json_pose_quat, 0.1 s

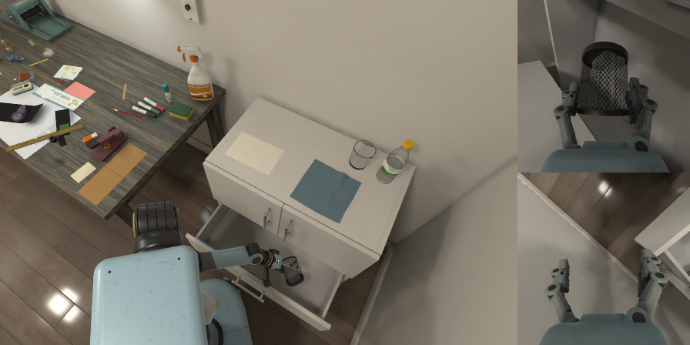R 492 -241 591, -13 0 -99, 0 100 0, 104. L 451 168 447, 66 -26 -70, -62 33 -71, 77. Camera 251 -71 1746, 12 50 -86, 97 -23 0
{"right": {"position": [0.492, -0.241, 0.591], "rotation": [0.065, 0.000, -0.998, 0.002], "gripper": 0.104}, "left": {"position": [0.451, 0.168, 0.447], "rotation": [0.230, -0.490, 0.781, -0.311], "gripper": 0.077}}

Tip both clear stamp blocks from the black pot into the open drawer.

{"left": {"position": [0.457, 0.170, 0.442], "rotation": [0.211, -0.539, 0.744, -0.333], "gripper": 0.066}}
